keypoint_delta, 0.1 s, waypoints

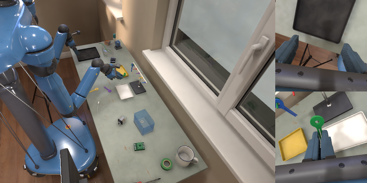R -68 889 986, 60 73 34, 20 27 -94, 8. L -461 906 1317, 13 94 31, 49 21 -84, 94. Base. Camera 1007, 4 72 69, 100 -6 0

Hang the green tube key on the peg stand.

R542518417546457486548445501 L501500501498499498499501498 B500500500
